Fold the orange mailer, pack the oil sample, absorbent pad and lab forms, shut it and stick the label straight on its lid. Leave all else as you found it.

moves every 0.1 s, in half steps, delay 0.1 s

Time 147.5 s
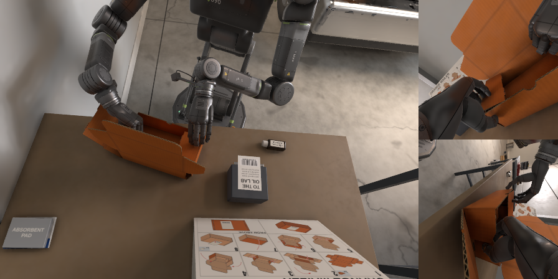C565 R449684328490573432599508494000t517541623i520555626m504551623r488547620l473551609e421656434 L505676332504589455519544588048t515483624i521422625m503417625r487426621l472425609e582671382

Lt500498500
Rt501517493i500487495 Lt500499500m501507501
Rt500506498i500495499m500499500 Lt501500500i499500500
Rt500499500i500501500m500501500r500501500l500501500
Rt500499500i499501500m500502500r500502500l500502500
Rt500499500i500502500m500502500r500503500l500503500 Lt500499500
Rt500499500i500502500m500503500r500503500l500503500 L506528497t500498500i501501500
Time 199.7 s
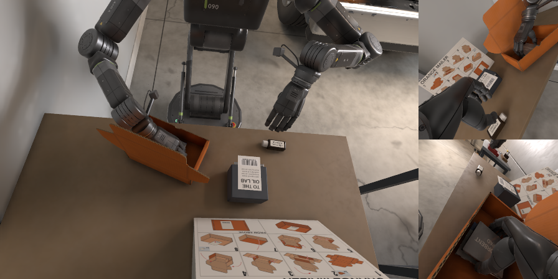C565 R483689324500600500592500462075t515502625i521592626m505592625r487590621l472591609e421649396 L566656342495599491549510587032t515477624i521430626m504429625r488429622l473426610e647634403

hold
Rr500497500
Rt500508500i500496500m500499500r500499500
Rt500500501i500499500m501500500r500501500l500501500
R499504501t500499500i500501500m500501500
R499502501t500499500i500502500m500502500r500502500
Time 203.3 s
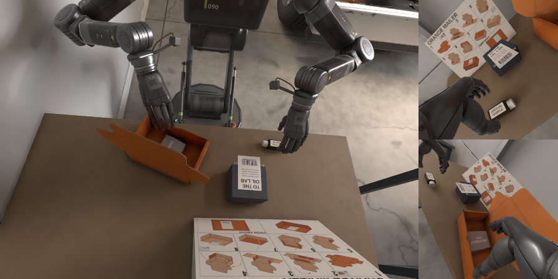C565 R479656343504599490545490411096t515491624i521602625m504603625r488603622l473601604e404639409 L580674333500600500512500599067t515494624i521413626m504413625r488412622l473410609e645640405

L500546503500504500500
L500560503
L500556503500504500500
L500548503
L501538501
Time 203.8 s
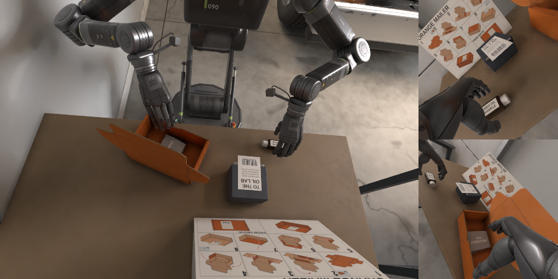C565 R479656343504599490545490411096t515491624i521602625m504603625r488603622l473601604e404639409 L580687334500600500515500599067t515494624i521413626m504413625r488412622l473410609e645644408

L500522500
hold
hold
hold
Lt500493501i500504500m500506500r500505500l500507500
Lt500487501i500510500m500511500r500511500l500513500
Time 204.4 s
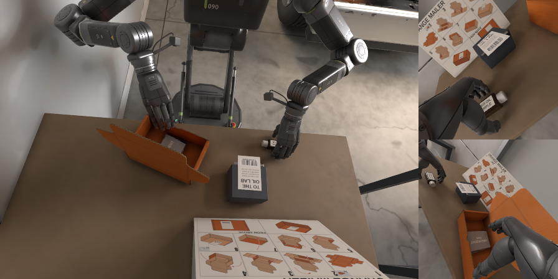C565 R479656343504599490545490411096t515491624i521602625m504603625r488603622l473601604e404639409 L580690333500600500515500599067t515494624i521413626m504413625r488412622l473410609e644645409

Lt500487500i500511500m500512500r500512500l499513500
Lt500490500i500511500m500512500r500512500l499512500
Lt500490500i500512500m500512500r500512500l500511500
Lt500491500i500512500m500510500r500511500l500506500
Lt500495500i500506500m500505500r500506500l500505500
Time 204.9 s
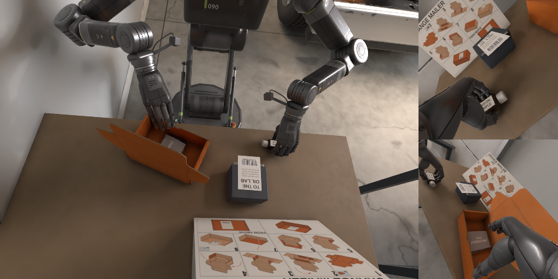C565 R479656343504599490545490411096t515491624i521602625m504603625r488603622l473601604e404639409 L580690333500600500515500599031t515477625i521431626m504431626r488432622l473431609e644645409

Lt500497499i500502499m500501499r500505500l500504500
Lt500489497i500504498m500501499r500502499
Lt501483495i500507497m500503498r500503499
Lt501481495i500509498m500504499r500503499
Li500510498m500505499r500502499l500501500
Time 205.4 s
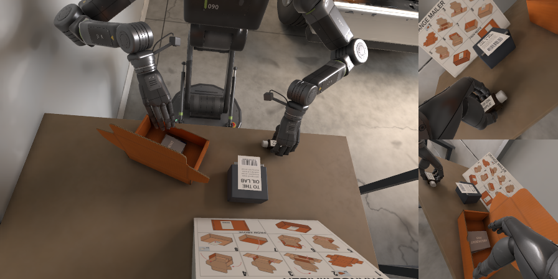C565 R479656343504599490545490411096t515491624i521602625m504603625r488603622l473601604e404639409 L580690333500600500515500599030t516476624i521431625m504432625r487434622l473435609e644645409

Lt499483496r500503499
hold
Lm500505498r501502499
L499494501
L499474501
L499448501
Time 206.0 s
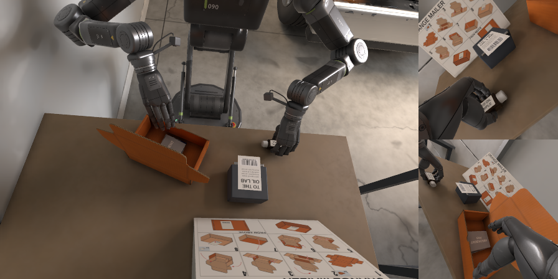C565 R479656343504599490545490411096t515491624i521602625m504603625r488603622l473601604e404639409 L580690334500600500515500599029t516476624i521432625m504433625r488434621l473435609e644645409

L501422501
L500408503e509464481
L501406501
L500418500
L499448501
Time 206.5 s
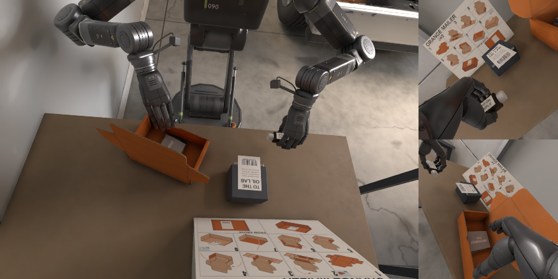C565 R479656343504599490545490411096t515491624i521602625m504603625r488603622l473601604e404639409 L580670334500600500515500599029t516476624i521432625m504433625r488434621l473435609e646638404

Lr500501500
hold
hold
hold
B500500499
B500502491
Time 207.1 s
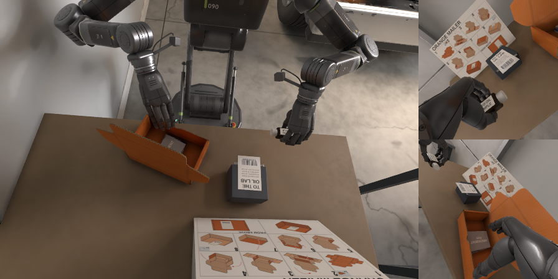C565 R479656343504599490545490411096t515491624i521602625m504603625r488603622l473601604e404639409 L580666334500600500515500599029t516476624i521432625m504433625r488433622l473435609e645637403

Lt498482496l501501500 B501504476
B502507459
B503509445
B503511436
B503512432
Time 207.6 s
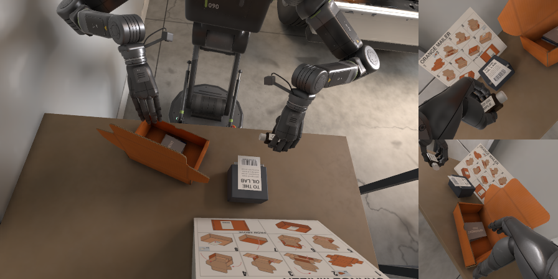C565 R468656349503599490532490406096t515491624i521602625m504603625r488603622l473601604e403639422 L567666327500600500528500596029t515476625i521432625m504433625r488433622l473435609e642637390

B503512433
B503511438
B502508449
B502506465
B501503481
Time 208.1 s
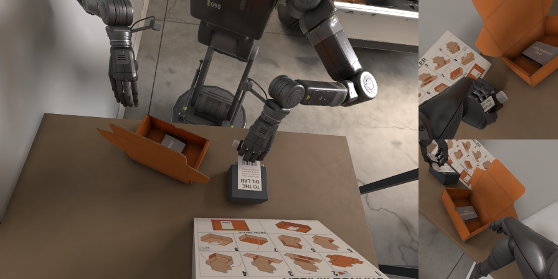C565 R452656363500599490510490401096t515491624i521602625m504603625r488603622l473601604e406639452 L543666318500600500549500587029t515476625i521432625m504433625r488433622l473435609e629637360

hold
hold
L493496505 B500500500
L463492507500502500500
L428486513500506500500
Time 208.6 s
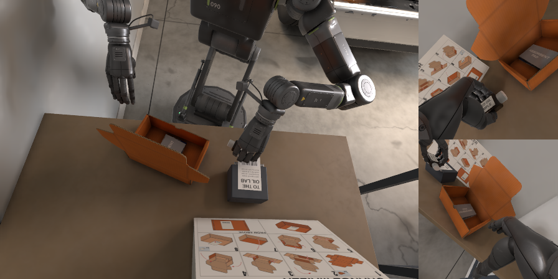C565 R451656364500599490509490401096t515491624i521602625m504603625r488603622l473601604e406639453 L539666318500600500550500587029t515476625i521432625m504433625r488433622l473435609e626638358

L397482517500510500500
L385480521500514500500
L379482521500522500500
L385484518500528500500
L399490515499536501500
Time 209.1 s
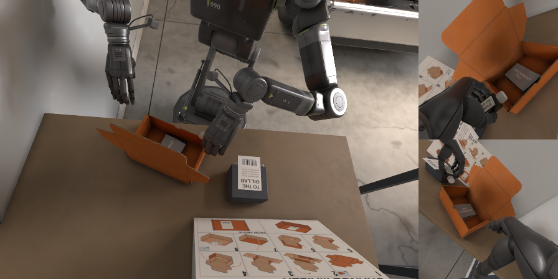C565 R451656364500599490509490401096t515491624i521602625m504603625r488603622l473601604e406639453 L512662322501600501562499578029t515476625i521432625m504433625r488433622l473435609e601642348

L410494512499540501500
L423498510499542501500t500482495i499509498m501504499l499501500
L430500508499542501500
L428504510499542501500e450488492
L425510510499540501500
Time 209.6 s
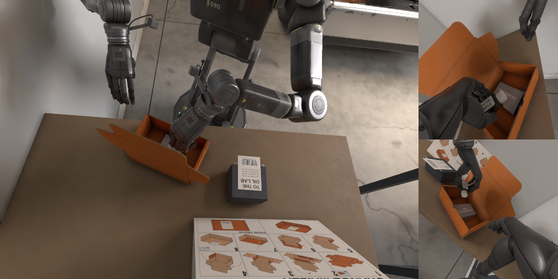C565 R451656364500599490509490401096t515491624i521602625m504603625r488603622l473601604e406639453 L492662324501600500586500552029t516476625i521431626m504432625r488433622l472435609e586641345

L438532508501530501500
L458558507501518501500l501502500
L482576505
L494578503499502501500
L503566500
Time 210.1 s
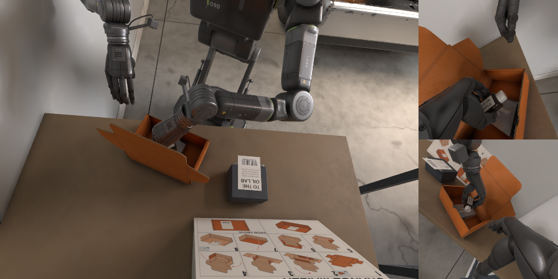C565 R451656364500599490509490401096t515491624i521602625m504603625r488603622l473601604e406639453 L482676326500600500592500538029t516476625i521431626m505432625r488433622l473435610e579645348

L504554501
L503530500
hold
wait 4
L504496501
hold
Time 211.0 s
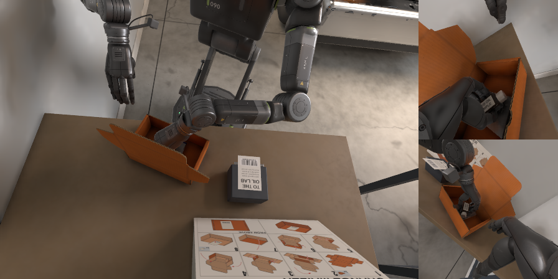C565 R451656364500599490509490401096t515491624i521602625m504603625r488603622l473601604e406639453 L482684325500600500592500538029t516476625i521431626m505432625r488433622l473435610e580649350

hold
L503498500
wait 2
L503500500t499491498i500505499m500502499r500501500l500501500
L503504500t501500500i500501500m500501500r500501500l500500501
L503504500501502501500t500501500i500499500m500499500r500499500l500499500
Lt500501500i500498500m500498500r500498500l500498500
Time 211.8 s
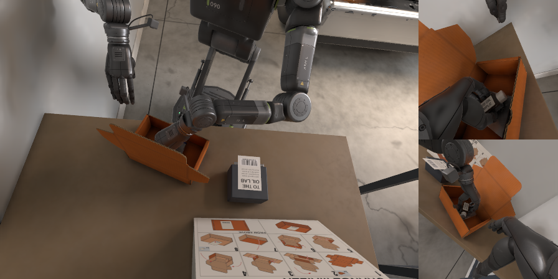C565 R451656364500599490509490401096t515491624i521602625m504603625r488603622l473601604e406639453 L482684325500600500592500538031t516478625i521431626m504432626r488433622l472435610e580649350

L503498500t500501500i500497500m500497500r500497500l500497499
Lt500502500i500497500m500497500r500496500l500496500
Lt499507500i500493500m500492500r500490500l500489500
Lt499506500r500492500l500488500
L501496501t499504500
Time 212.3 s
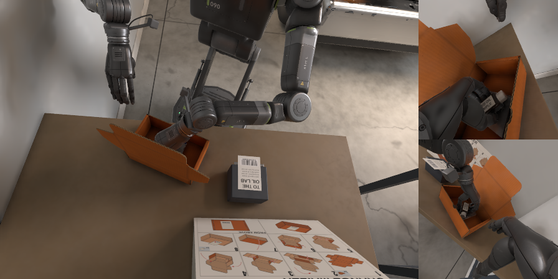C565 R451656364500599490509490401096t515491624i521602625m504603625r488603622l473601604e406639453 L482685325500600501593500537039t516480625i521427626m504427626r488428622l473430610e580649350

hold
hold
R501492493499488504500t500506500i500496500m500494500r500495500l500495502 L503464503499498499500t500503500i500497500m500497500r500496500l500496500
R499486483496476510500t500512500i500491500m500488500r500490500l500490504 L504428504499496499500
R498480476495468514500t500512500i500491500m500487500r500489500l500489504 L504396504497500500500
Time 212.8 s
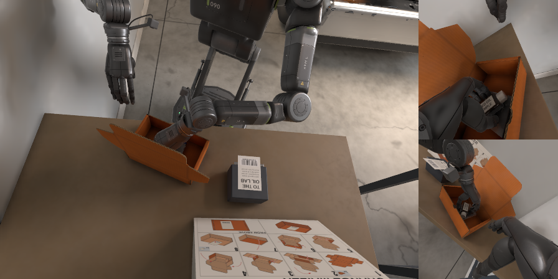C565 R451655363499599489514489402090t515494625i521599626m504600625r488600622l473597606e406638452 L482680325500600500592500538050t515485625i521421626m504421626r488421622l473418610e580646348

R496480475495466514500t500511500m500488500r500489500l499489502 L510396504496506499500
R498478473495464514500t500512500i500493499m500488500r500489500l499497500 L520414505490518499500
R498480473495464514500t500506500i500491499m500495500r500490500l499499499 L530442506486528498500
R498480473495464514500t500505500i500490500m500495500r500496500l500499499 L536464506484534499500
R498480473495464514500t500503500i500496500r500497500 L536468506484536499500
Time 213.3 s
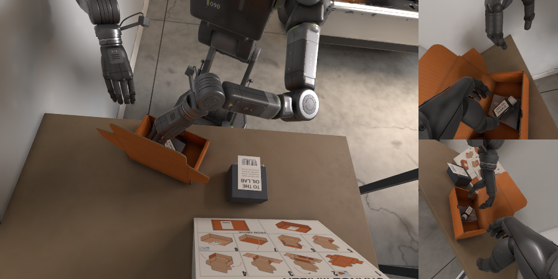C565 R449651356491598483544489411058t515511624i521585625m504583625r488583622l473586609e406636446 L486661326501600492597501526053t515487625i521420626m504419626r488419622l473417610e583638344

R496480472495462514500t500501500m500499500l500498500 L537470507483536498500
R496480475495464514500t500506500i500497500m500498500 L536470509483536498500e535476492
R496478475494464516500t500501500i500499500m499500500 L536470506483536498500
R496478475494464516500t500506500i500496500m500498500 L536470506483536498500
R495480473493462513500t500498500i500499500m500499500 L535470500483536501500
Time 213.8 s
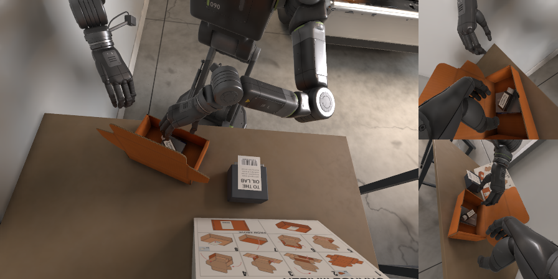C565 R448647349486596476568492427051t515515624i521581626m504581625r488581622l473583609e407633440 L493654327498598479600501498053t515487625i521420626m504419626r488419622l473417610e591634343

R495480473492462512500 L535468494483536501500
R495480473489462512500i500501500 L534470487485536502500
R493480475489464512500m500501500 L532470483483536503500
R493480475488464510500 L529470475485536505500
R493480475488464508500 L528470466483536506500
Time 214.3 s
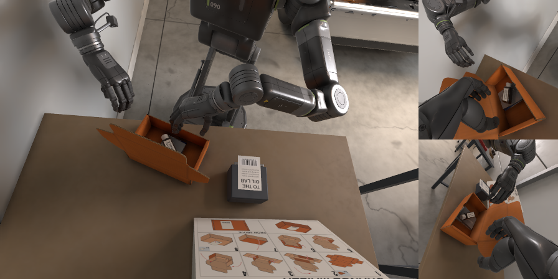C565 R446642341486592463589496455052t515513624i521580626m504580625r488581622l473583609e409631432 L502647324487593466594500465053t515487625i521420626m504419626r488419622l473417610e600630343

R493480475486462506500 L525470458485536508500
R493480475486462506500 L524472451486536509500
R492480473483462506500 L522470447485536510500
R491480475483464506500 L522472447485536510500
R491480475485464508500 L524472448485536510500
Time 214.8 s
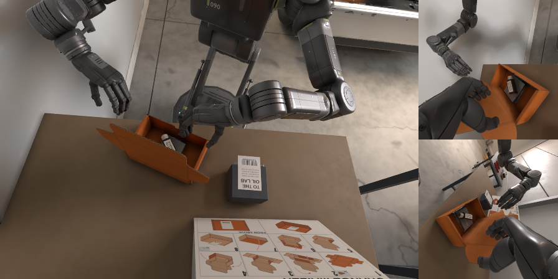C565 R444637334495586449599497487052t515513624i521580626m504581625r488581622l473583609e412629425 L507639312469587461578500438053t515487625i521420626m504419626r488419622l473417610e602628343

R492482476486464506500 L522472447485536510500
R493480475486464506500 L522470447483536509500
R492482473486464506500 L521472448485534508500
R492480476486466506500 L518476457488528508500
R494484480487472505500 L513482468492522506500
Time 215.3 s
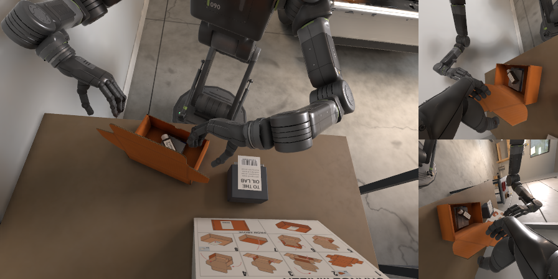C565 R442633327509579440598502518052t515513624i521580626m504581625r488581622l473583609e416625416 L512633299451579463556497418053t515487625i521420626m504419626r488419622l473417610e597624341

R495490490492484503500 L506490484494512503500
hold
hold
hold
hold
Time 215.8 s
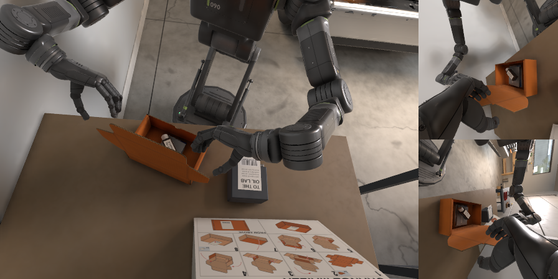C565 R442631324514577437596505527052t515513624i521580626m504581625r488581622l473583609e417623413 L512631296446577465550495414053t515487625i521420626m504419626r488419622l473417610e595623340

R501498501
hold
L500500503
hold
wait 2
R507524490500490500500 L486522498500512500500
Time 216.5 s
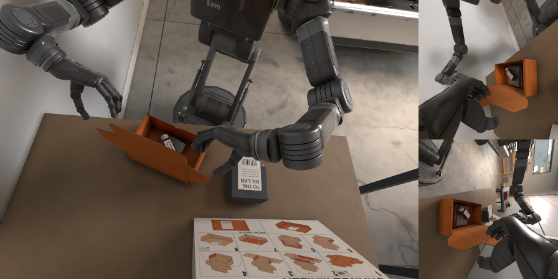C565 R442631324514577437596505527052t515513624i521580626m504581625r488581622l473583609e417623413 L512631296447577464550495414053t515487625i521420626m504419626r488419622l473417610e596623340

R515554478499482501500 L471550493497520500500
R512578478500484500500 L473576491497518500500
R505584488500492500500 L486582495497510500500
R503582500e506532508 L499582501500504500500e500532508
R503572506499498501500 L502572504
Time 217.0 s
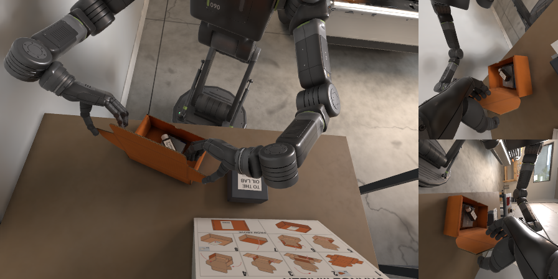C565 R444649320520577439593505536052t515513624i521580626m504581625r488581622l473583609e422629411 L508648294443576470540494409053t515487625i521420626m504419626r488419622l473417610e590629341

R500544506 L504546504
R500518503
hold
hold
hold
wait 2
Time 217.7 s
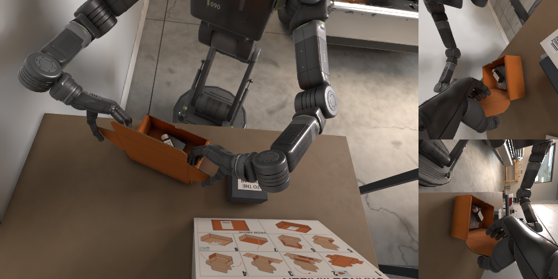C565 R444655321520576439593506537052t515513624i521580626m504581625r488581622l473583609e422632412 L508654295443576470540494409053t515487625i521420626m504419626r488419622l473417610e590631342

L500496503
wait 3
R502500504504500498500t500505500i500495500m500495500r500495500l500494500 L502498504504502498500t500494500i500505500m500505500r500505500l500503500
R505500507508498494500 L502498507510504498500
R505500507511498494500t500505500i500495500m500495500r500495500l500494500 L502500507513504498500i500505500m500505500r500505500l500503500
R505500507511498494500t500498500i500494500m500495500r500495500l500494500 L500502508513504498500t500501500i500506500m500505500r500506500l500503500
R506500508511498494500i500494500m500495500r500494500l500495500 L500502508511504497500i500506500m500505500r500506500l500503500
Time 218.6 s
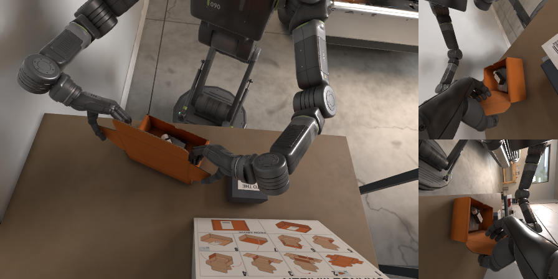C565 R444655322522579443593501538043t515517625i521575626m504576625r488576622l473577609e423631410 L508655295443579476538500408043t515483625i521425626m504425626r488424622l473420610e588630341

R507500507510498493500i500494500m500495500r500494500l500495500 L500500508511502497500i500506500m500505500r500506500l500503500
R509500508506506497500t500499500i500494500m500495500r500494500l500495500 L500500511506492497500i500506500m500506500r500506500l500503500
R512500508499518501500i500494500m500495500r500494500l500495500 L498500514499482499500i500506500m500505500r500506500l500503500
R515500511496526504500i500494500m500495500r500494500l500495500 L498500517494474500500i500507500m500506500r500506500l500503500
R517500511495530506500i500494500m500495500r500494500l500501500 L496498519492470500500i500507500m500506500r500506500l500503500
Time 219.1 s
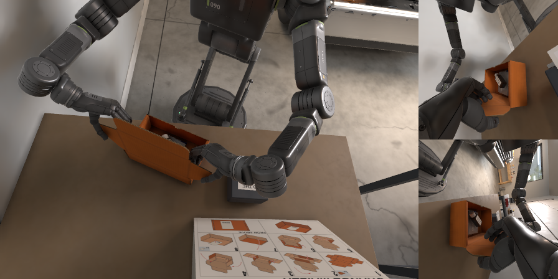C565 R446656323521581445595497532039t515513624i521565626m504568625r488567622l473569609e422634413 L508656297446581476544503410038t515486625i521434626m504433626r488433622l473425609e591633342

R519498509495532506500i500494500m500495500r500494500 L495500520492470500500i500507500m500506500r500506500l500504500
R520498508495530506500i500494500m500495500r500494500 L492500520492470500500i500507500m500506500r500501499
R519498506495530506500i500494500m500495500r500499499 L491500519492470500500i500507500m500506500r500499499l500504500
R520500505493530505500i500494500m500495500 L491498519492470500500i500507500m500506500l500504500e534506510
R520500505493528505500i500493500m500495500e487510529 L489500520493472502500i500506499m500506499l500504500
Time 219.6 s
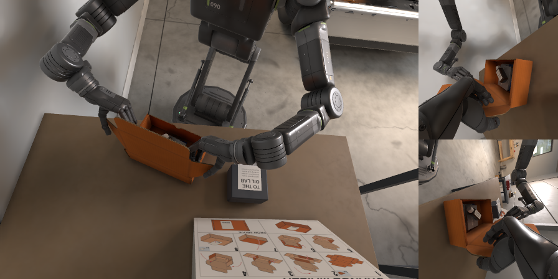C565 R449656325502579439600503506032t516511624i521557626m504560625r488560622l473571609e417639423 L507656301455579458566497425030t516488625i521445626m504442626r488437621l473430610e601637346

R521500506490526505500m500495500 L488500519492474503500m500506500l500505500
R520500505490526505500m500495500 L489502517490474505500t499490499i500505498m500501499l500508500
R520502502490526505500m500495500r500501500 L488502516489474503500t500479497i499508497m500502498r500501500l500512500
R520502502493526505500t500510499i500495498m500499499 L488502516492474503500t501470493i499513494m500504496r500503499l500515500
R520502502490524505500t501521497i499490496m500498498r500499500l500499500 L488504516492476503500t502473492i499512494m500505497
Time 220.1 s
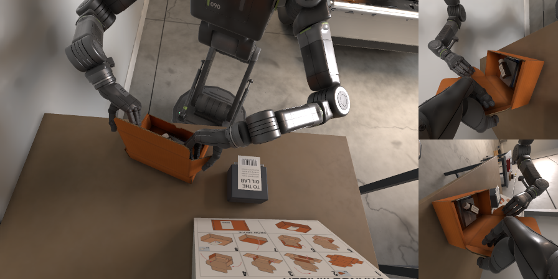C565 R453656326486575435599505485025t515512624i521551626m504553625r488562621l473571609e416641428 L505656304463574444580495440015t515480624i521453624m504447624r488436621l473439610e606638348

R517502502490522505500t502531494i499486494m500496497r500498499 L489502515492478503500t502477492i499510495m500507498r500503499l500507499
R516502501492520503500t502528493i499488494m500495497r500497499 L489502512492480503500t502480493i498510495
R514502499492518503500t502523493i499491495m500493498l500499500 L489502512492482503500t502481494i499512495m500504500
R514504499492518503500i500489495m500494499 L489504512492482503500t502479493m500505499
R514504499493516505500t501520494 L490504510492484503500t502477493r500501500
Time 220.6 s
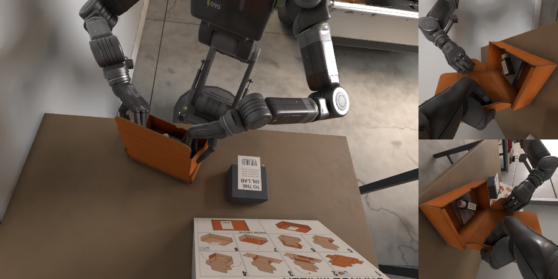C565 R456657326471569434594506465000t516530623i520542623m504546622r488559620l473570609e417645430 L503657306473569432590494458000t516470623i520458623m504455622r488440620l473451609e607642350

R514504499494514503500t501522493m501495500l500499500 L490504507494486503500t502475492m501505500
R508502500496510502500t502524492 L493504505496490502500
Ri499488494m500496499 Li498512494m501504499
R501502499i499487493m500496498l500499500
hold
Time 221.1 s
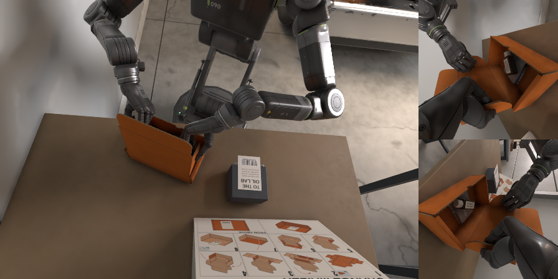C565 R458657326464566434590506457000t516530623i520543623m504543623r488559620l473569609e418648430 L502657307478565428594494466000t516470623i521458623m506457624r488441620l473451609e605644351

hold
R506506500496508502500 L495506506496492502500
R513510501489516503500 L489510512489484506500
R516516506479516508500 L492518517481484509500i498511494m499504497r500501500
R515522514474510511500 L498522520475490512500
